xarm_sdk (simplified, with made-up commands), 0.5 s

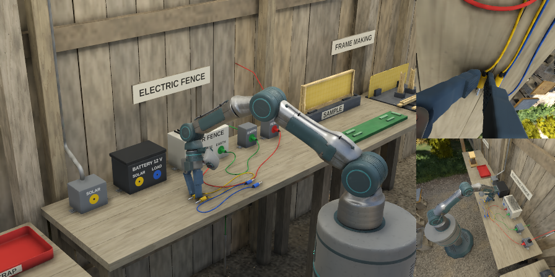R 664 -14 14, -25 31 -92, -90 28 34, 12. Base. Camera -215 1718 1111, 40 -82 -40, -90 -43 0
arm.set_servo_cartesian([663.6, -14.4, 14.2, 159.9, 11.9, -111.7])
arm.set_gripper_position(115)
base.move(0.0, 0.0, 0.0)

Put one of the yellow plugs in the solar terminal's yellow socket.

arm.set_servo_cartesian([662.6, -13.6, 44.6, 159.8, 11.9, -111.7])
arm.set_gripper_position(20)
